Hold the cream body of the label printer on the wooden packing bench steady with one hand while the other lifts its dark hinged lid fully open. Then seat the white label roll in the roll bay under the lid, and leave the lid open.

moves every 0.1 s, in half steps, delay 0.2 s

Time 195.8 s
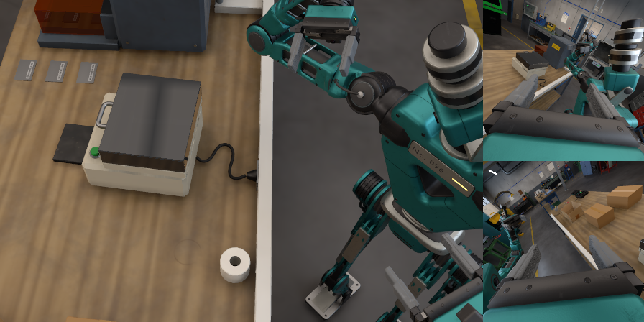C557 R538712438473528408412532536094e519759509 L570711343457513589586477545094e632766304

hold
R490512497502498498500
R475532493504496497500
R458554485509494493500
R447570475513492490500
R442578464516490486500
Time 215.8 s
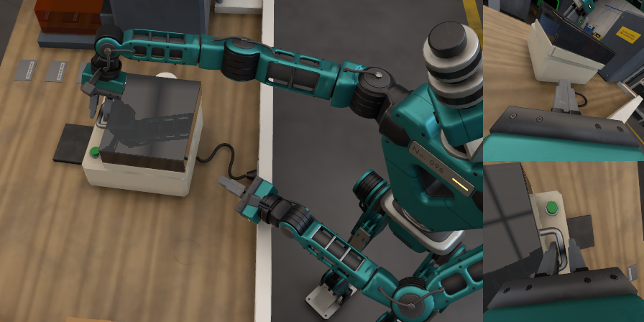C557 R416789466476594476403479513022e502748478 L491803430423520561554468578000e593795354

hold
hold
hold
hold
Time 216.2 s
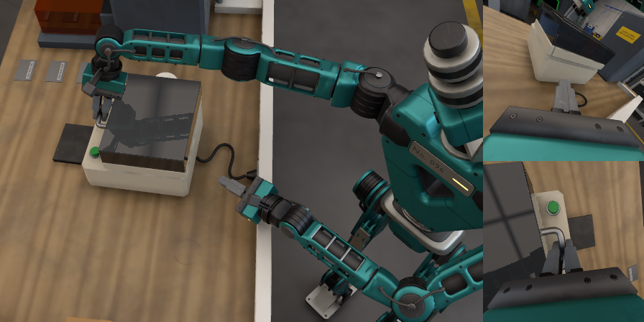C557 R416790466477594476403479513012e502748478 L492802430423520561554468578000e593795354

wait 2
R504500499
R514500498
R535498494
R555498493
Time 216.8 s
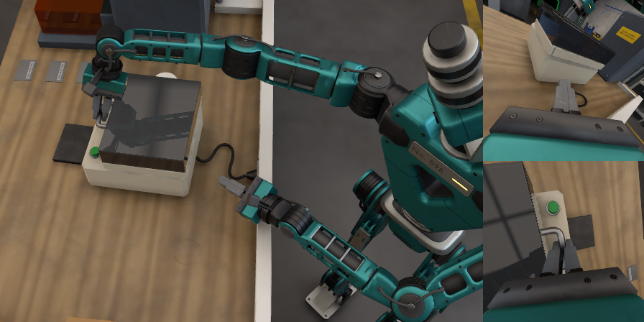C557 R416790466476594476403478513012e502748480 L491803430423520561554468578000e593795354

R558500491
R549500492
R537500493
R529500494
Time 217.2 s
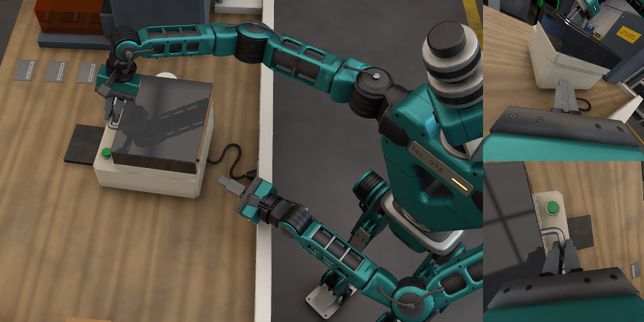C557 R424790466474594477404476513012e509751495 L491803430423520561554468578000e593795354

R513500496
R498500498
R494500499500500498500
hold
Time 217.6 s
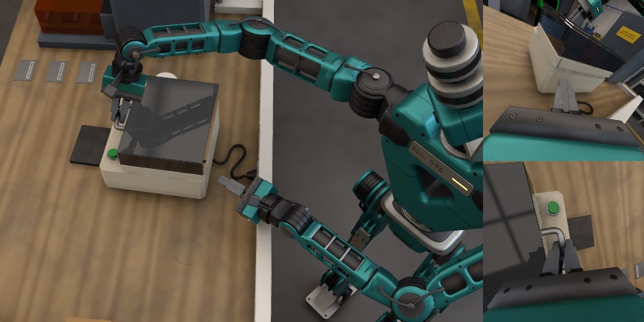C557 R427790465476594476403478513012e511752499 L491803430423520561554468578000e593795354

R496500499
hold
L496500501
L483502506
L470504510502500502500
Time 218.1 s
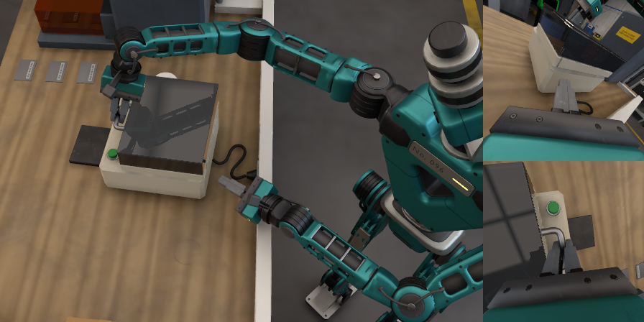C557 R427790465476594476403479513012e510752497 L491803430423520561554468578000e593795354

L468504510
L481502508
L496502503
L500502502
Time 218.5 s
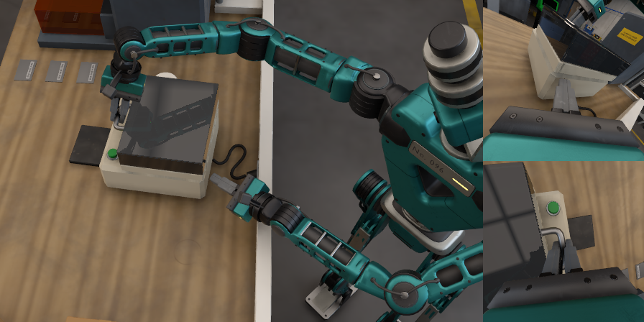C557 R427790465476594476403479513012e510752497 L486803432423518561554468578000e589790357

hold
L498500502
L496500499
hold
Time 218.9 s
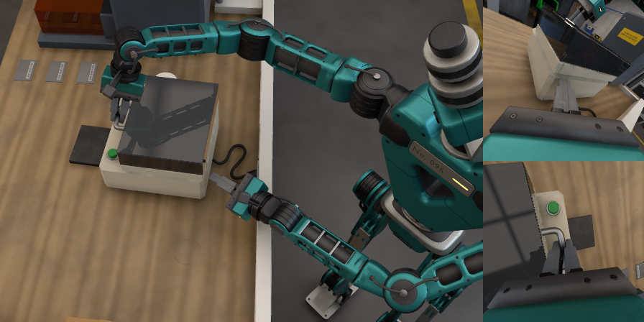C557 R427790465476594476403479513012e510752497 L486803433423518561554468578000e589790357

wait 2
L498500502
L496502501
L496502499
L498500500
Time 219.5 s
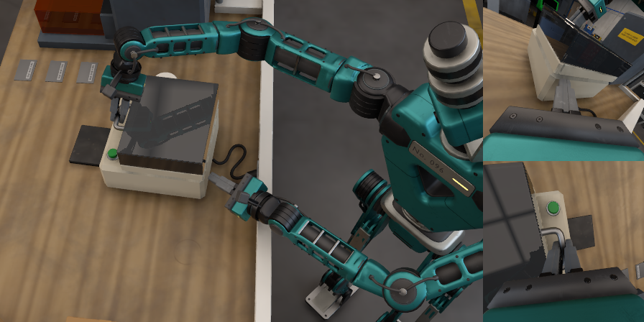C557 R427790465476594476403479513011e510752497 L485803433423518561554468578000e588789358

L498500500
hold
L496500499
L498500500
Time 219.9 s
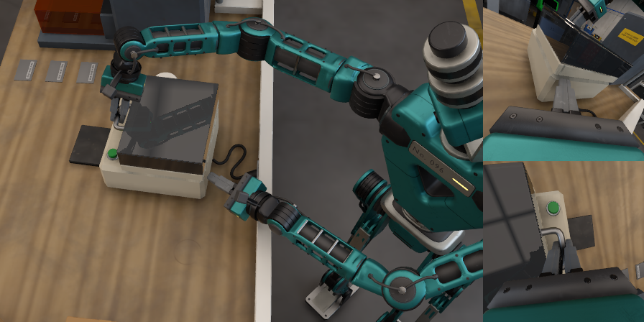C557 R427790465476594476403479513011e510752497 L485803433423518561554468578000e587788358

hold
hold
hold
L496502499
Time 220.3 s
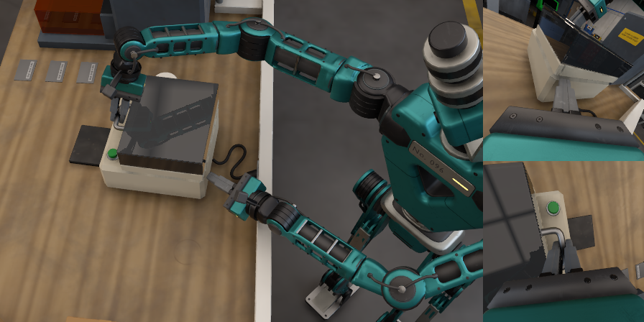C557 R427790465476594476403479513011e510752497 L485803433423518561554468578000e587787358

L494502501
L492500501
hold
hold
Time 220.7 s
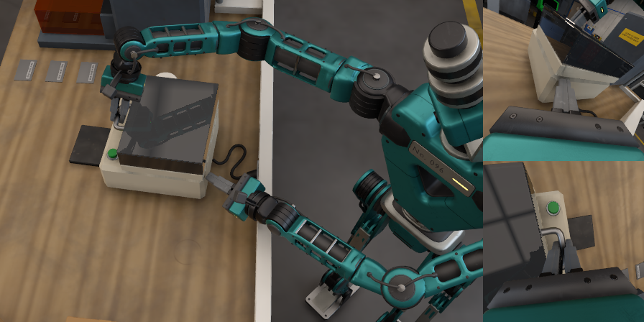C557 R427790465476594476403479513012e510752497 L484803433423518561554468578000e587786358

hold
L498500502
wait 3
R500498498
R504496499
R504492499500502502500
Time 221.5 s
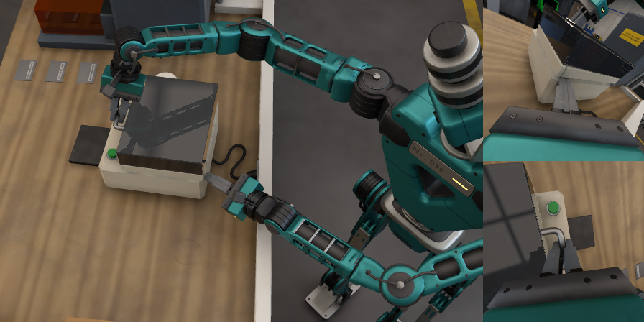C557 R427790465476594476403479513012e510752497 L483803433423518561554468578000e586785358

R504490499
R504484499499500504500
R506478499
R506474499501500506500 L500500500
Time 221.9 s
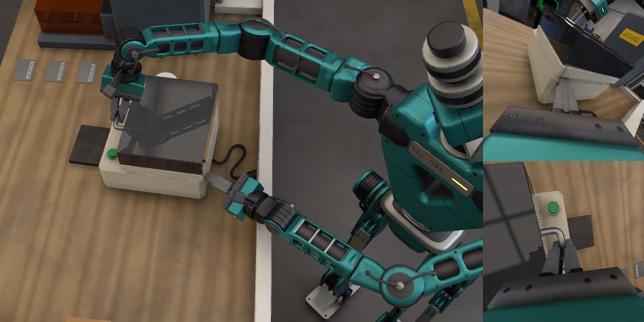C557 R427789465475594477403478513012e510752498 L483803433423518561554468578000e586785358

R506482499
R506488499500500502500
hold
hold
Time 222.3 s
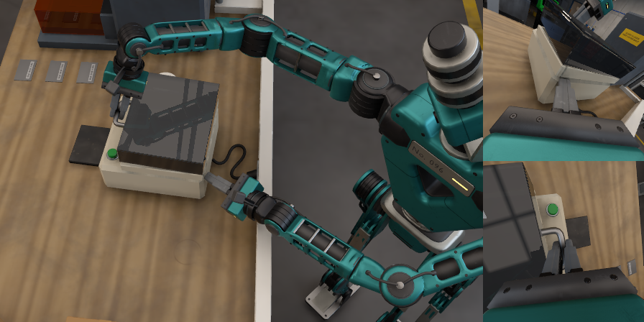C557 R428785465471593477404474513012e512751500 L483803433423518561554468578000e586785358

hold
R508480499499500504500 L498500502
R512460498501500510500
R521444497500500514500 L500500502
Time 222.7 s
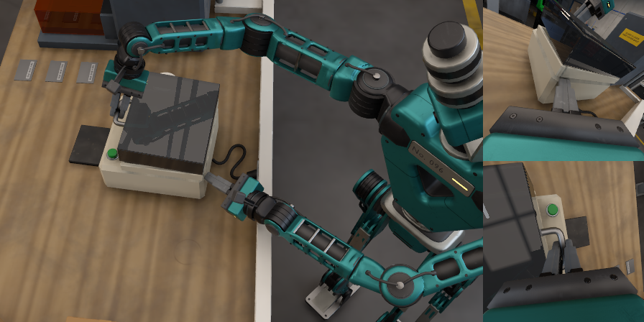C557 R428784465470593478405472513012e512751500 L483803433423518561554468578000e586785358

R527432495502500516500
R539422495502500518500
R547416492501500520500
R556420491501500520500
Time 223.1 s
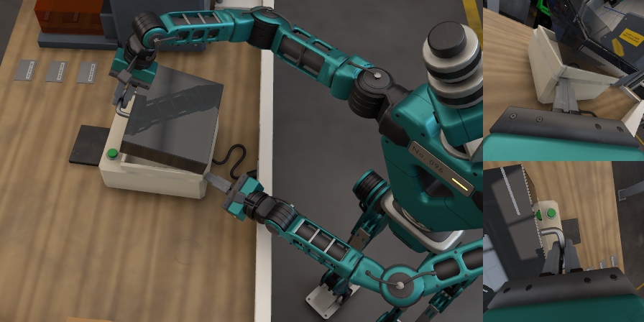C557 R432771465458588480409460512012e515750505 L483803433423518561554468578000e586785358

R564424490501500520500
R570430489500500518500
R574438489500498516500 L498500502
R578446488500498516500
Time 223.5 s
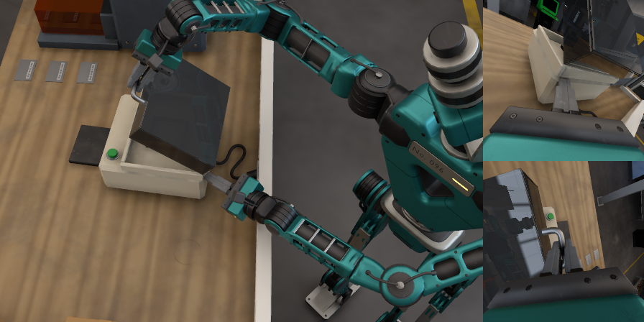C557 R444754463443580482418444511012e521750512 L483803433423518561554468578000e586785358

R582452488500500516500e518508518
R586460487500500514500e514510514
R590468487500500512500e513506512
R593476485501500510500e513504510
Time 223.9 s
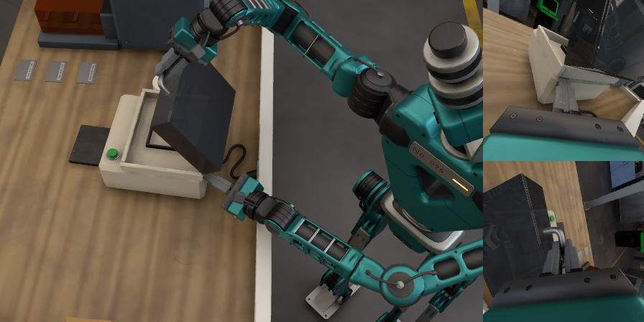C557 R461742461432572483427433510012e527751517 L483803433423518561554468578000e586785358

R593484485499500508500e509504509
R586492487499498506500e505504507
R576498487499498506500e502504502
R564504490
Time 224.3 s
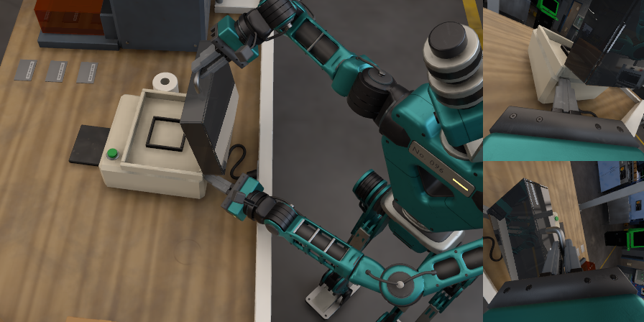C557 R480737458426565484433426509012e529752519 L483803433423518561554468578000e586785358

R551506492500500502500
R537506493
R527506495
R517504496
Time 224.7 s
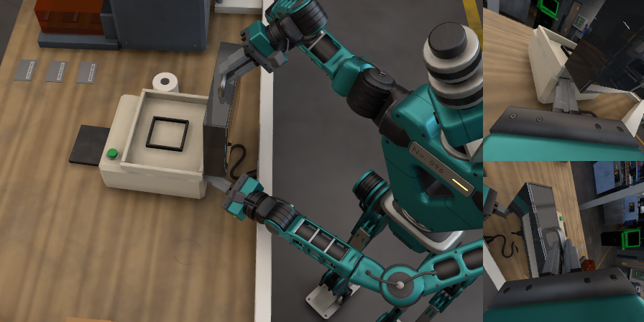C557 R492737456424563484436424509012e530752519 L483803433423518561554468578000e586785358

R510502497
hold
R506502497 L500500500
hold
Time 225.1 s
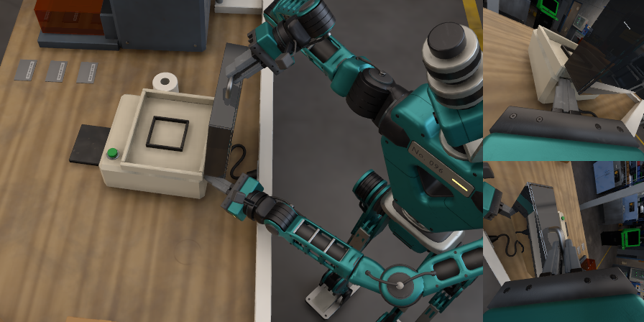C557 R496738456423562485436424509012e529752519 L483803433423518561554468578000e586785358

hold
R500500500500500500500
hold
hold
hold
R500500500
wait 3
R500500500500500500515
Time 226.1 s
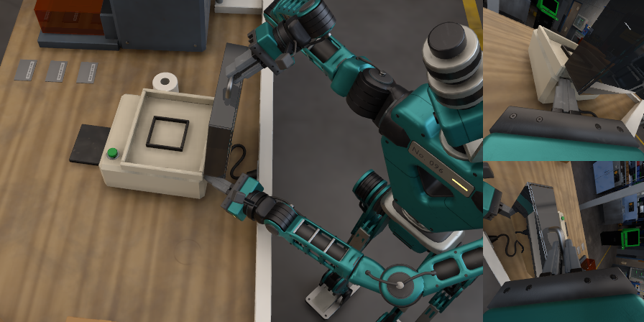C557 R496738456423562485436424509012e529752519 L483803433423518561554468578000e586785358

hold
hold
hold
R502498500 L502500500
R510486501496498498500 L508498499
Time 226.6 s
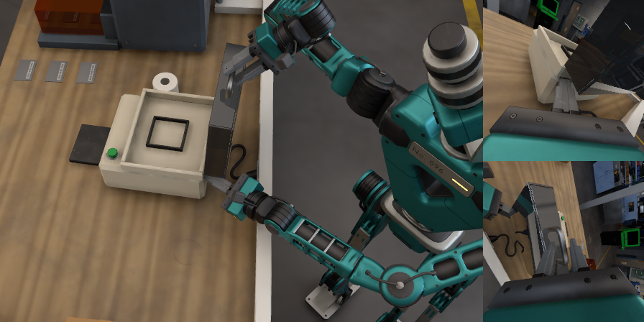C557 R496738456423562485436424509026e529752519 L483803433423518561554468578000e586785358

R516474502494496497500 L515496494
R507466507490494499500 L521494491498500500500
R491462511484494498500 L526492487
R469458518476490497500 L530488486496498499500
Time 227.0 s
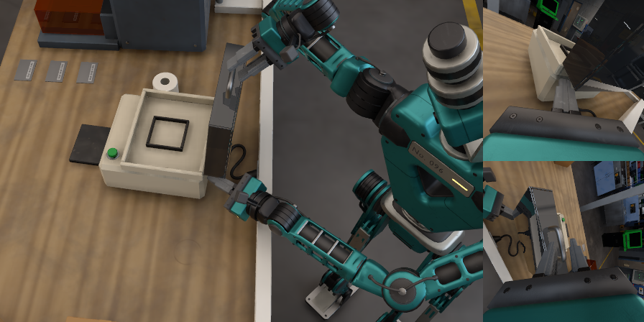C557 R498734456424563481435425510027e528751518 L485803432423519561554468578000e588788357

R453458522468488498505e554510539 L531486480494498497500e519526494
R437462532460488497500 L531482476490498497500e523518477
R428470541458490495520e549518530 L532480472488496497540e518512470
R429484550465494492500 L528480467486496496540e514506470
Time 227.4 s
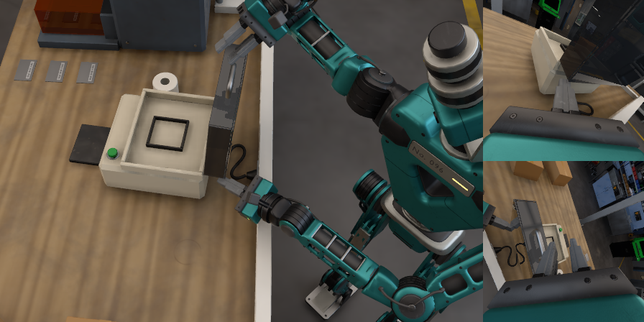C557 R490725461428559463432429520027e533753522 L492800428422522559553471580000e594796355

R442498557473500489524 L524476467484496496540e510494471
R457516565482508486500 L523476465483496494540
R469532573488516482529 L521476464483496494540
R478550578495520477500 L517474462481496494540
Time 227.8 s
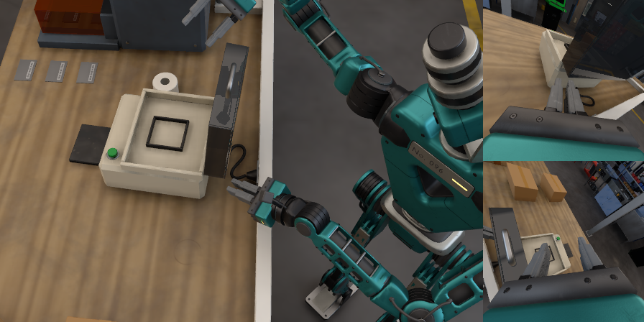C557 R476722472434553447426442534060e541756526 L498795421421531554549479584015e597797348

R486564583497522475522 L515474460481496494540
R486576581497522479500e546518516 L514476466481496494540
R485584575494520483500e545530512 L512480469482496496540
R482592564488516486500 L509482473486496496538
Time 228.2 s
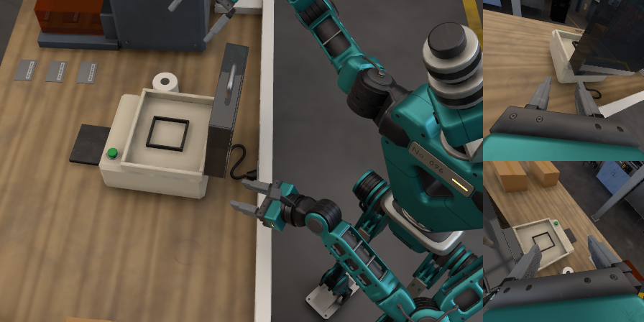C557 R472734490436561454424457548094e549758530 L502789413421542546545489588051e597791341

R479596556483514490500 L507486479488496497500
R477600552481512492500 L504492486492498497500
R476602547479512491500e529540498 L501496494
R478604544479514489500e521540495
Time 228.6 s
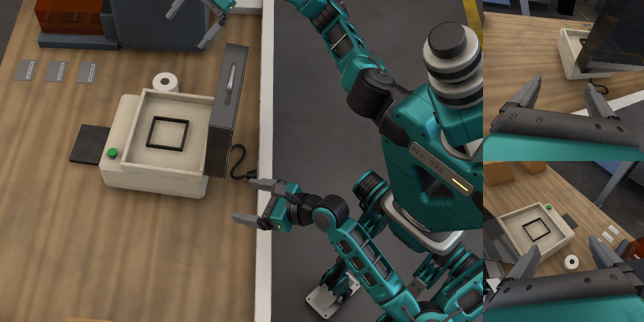C557 R467755504436563455427469561094e559765532 L504786407421548539543497590087e596786337

R481606542481516488500e517534494 L500500500
R483608540484516486500e511530493
R484606534486518484500e505526493
R483594524488516484500
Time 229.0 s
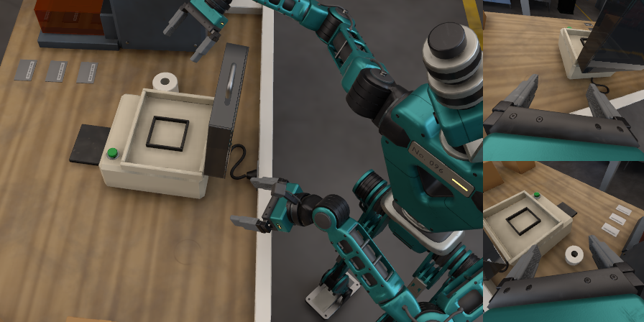C557 R463778513437561452432486572094e564773531 L504785407422549539543497590094e596785337

R484576514491512489500
R487554504497506494500
R488536498499504496500
R490520497
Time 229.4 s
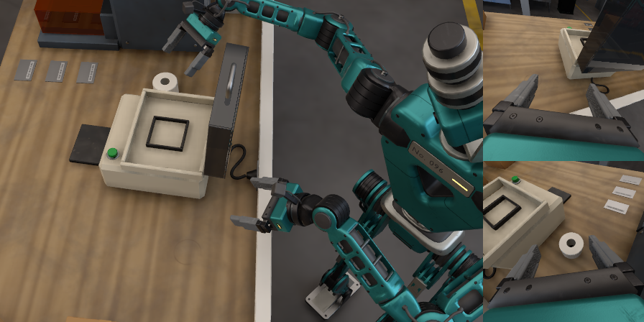C557 R459798518438563454439499579094e564778529 L504785407422549539543497590094e596785337

R494512497
hold
hold
R498500500500502498500
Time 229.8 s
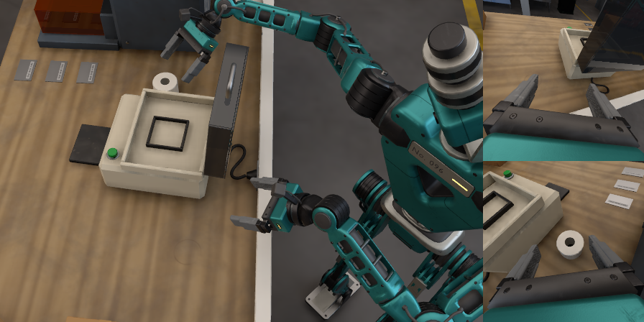C557 R457802517438564454440500580094e563778529 L504785407422549539543497590094e596785337

R498506500500514498500
R496514499500530500500e526508501
R494520501500542500500e530508502
R488524500500544500500e524498503
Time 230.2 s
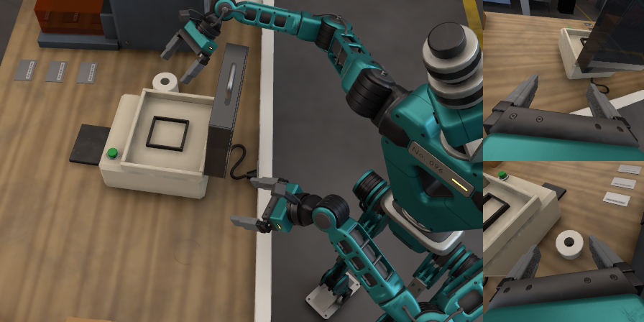C557 R457803517435564459447500585094e564778529 L504785407422549539543497590094e596785337

R478536497500536500500e504498501
R467546494500526502500
R467546494500514500500
R472536495
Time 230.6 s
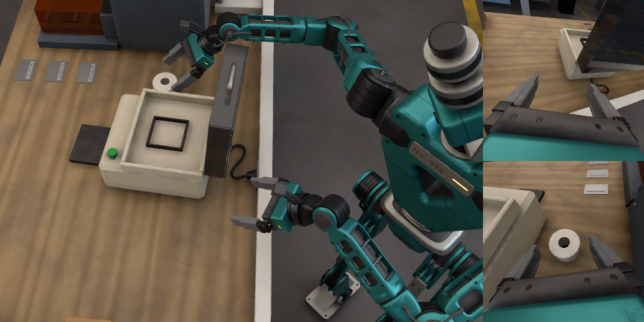C557 R453810517426564479473500596094e568779529 L504785407422549539543497590094e596785337

R482526496500502500500
R488516498500500500460
R494508499500500500460
R498502500500500500460
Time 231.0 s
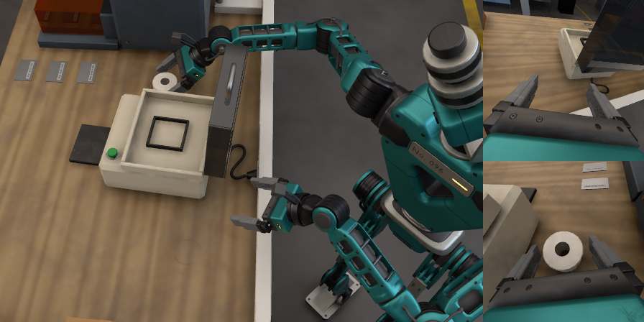C557 R448817516425564483478500597094e563779528 L504785407422549539543497590094e596785337

R500500500500500500460
R500500500500500500460
R500500500500500500490
R500500500500500500490
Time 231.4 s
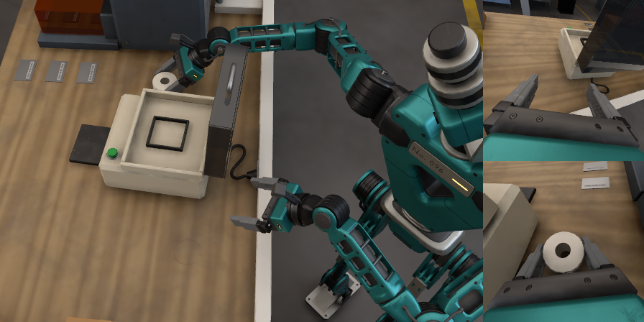C557 R447818516425564483477500597069e562780528 L504785407422549539543497590094e596785337

R500500500500500500490
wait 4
R500474498
R500446498500498500500e501490504
R503420492500492500500e497484506
R506408487500486500500e495480505
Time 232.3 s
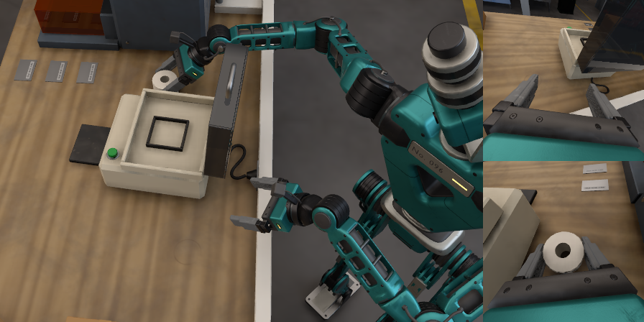C557 R447814516425564482477500597069e562779529 L504785407422549539543497590094e596785337

R507408473500478500500e489480505
R509412459500470502500e482482502
R510418439500466500500e476484499
R512426423500464500500
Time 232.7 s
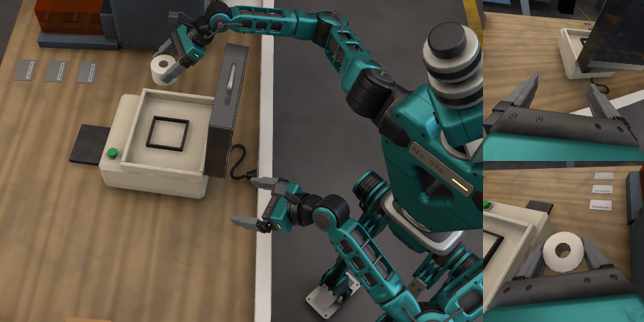C557 R449795511428564473464500593069e560775530 L504786407422549539543497590094e596785337

R512436409500464500500
R513444397500462500500
R514452387500460500500e455486488
R516460387498458500500e450488484
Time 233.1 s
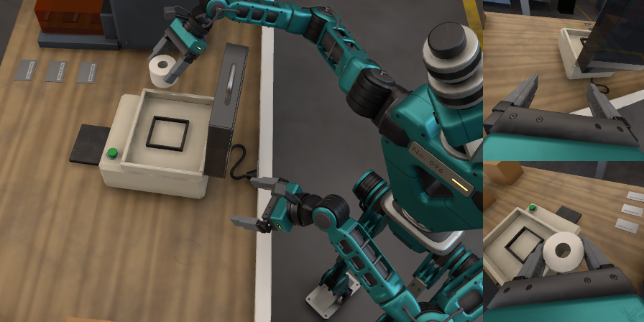C557 R451779493439564454440500580069e554771529 L504785407422549539543497590094e596785337

R517472395498458500500e454484484
R517484409500460500500e460482485
R512502435500470500500
R507518459500480500500
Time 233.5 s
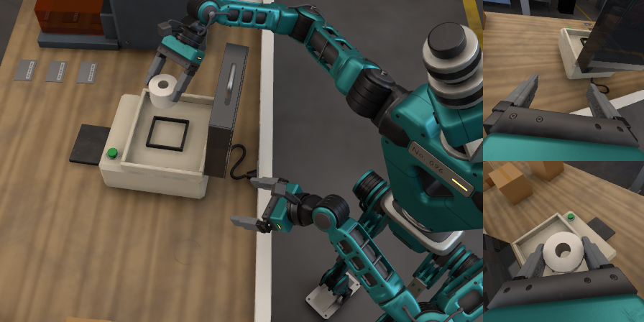C557 R455772469456564437418500558069e544767526 L504785407422549539543497590094e596785337

R505528478500488500500
R503528490
R502524496498498500500
R500520498
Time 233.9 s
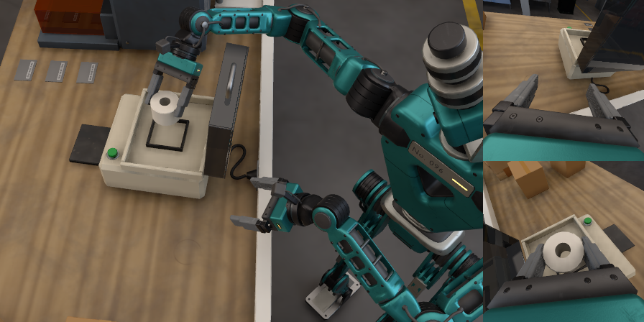C557 R456776461465565432411500545069e540765525 L504785407422549539543497590094e596785337

hold
hold
hold
hold
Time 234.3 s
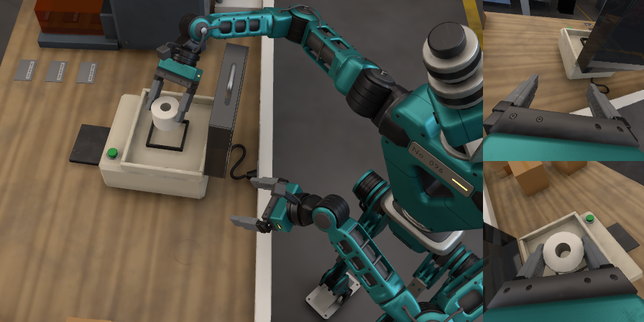C557 R457779460466564431411501545069e541765525 L504785407422549539543497590094e596785337

R497514496
R495528489
R497538490
R499542496e506510501
R500540500e506512501
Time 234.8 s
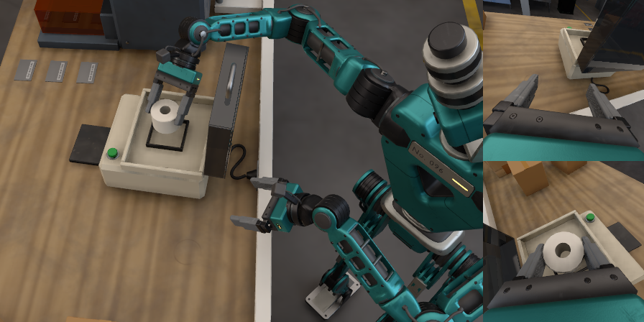C557 R456782459466564431411501545069e541765525 L504785407422549539543497590094e596785337

R500530500500502502500
R500522500
R500514500
hold
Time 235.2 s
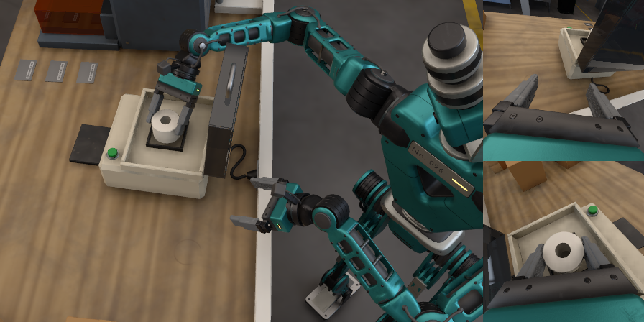C557 R456791459465564431411500546069e542767525 L504786407422549539543497590094e596785337

hold
hold
hold
R500500500500500500519
hold
